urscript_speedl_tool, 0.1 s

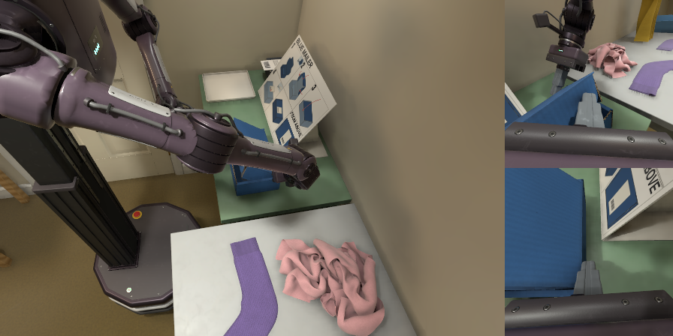R 133 786 595, -17 75 64, 96 0 26, 0. L -16 723 580, 79 28 -54, -60 20 -78, 0. Base. Camera 855, 4 80 61, 100 -5 0

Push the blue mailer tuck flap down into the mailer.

speedl(in_tool([0.000, 0.000, 0.000, 0.00, 0.00, 0.00]), a=5) # right
rq_move(255) # right
speedl(in_tool([-0.063, 0.022, 0.007, 0.08, 0.15, 0.13]), a=5) # left
rq_move(255) # left
set_base([0.000, 0.000, 0.00])
